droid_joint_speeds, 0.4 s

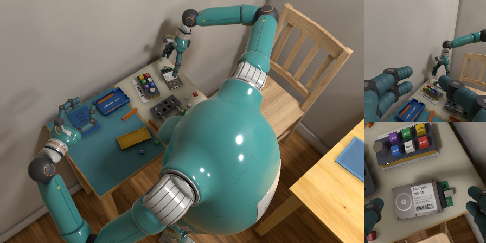R joints 26 91 -29 108 -73 60 -120, 396 -370 73, 12 39 -91, 75 -64 -18, 116, tips 0 -67 146, 12 66 147, -12 66 147. L joints 32 39 10 121 -71 67 -125, 413 123 338, 20 -98 -6, -98 -20 -2, 35, tips 0 27 145, 12 -25 147, -12 -25 147. Torso joints 471. Base. Camera -101 486 1249, 22 -46 -86, -85 -52 7

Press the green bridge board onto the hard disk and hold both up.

[0.17, 0.12, -0.15, 0.27, -0.21, 0.06, 2.03, 0.00, 0.000, -0.007, -0.002, 0.000, 0.000, 0.000, 0.000, 0.010, -0.002, 0.00, 0.00, 0.00, 0.00, 0.00, 0.00, 0.00, 0.72, 0.000, 0.000, 0.000, 0.000, 0.000, 0.000, 0.000, 0.000, 0.000, 0.000, 0.000, 0.000, 0.000]
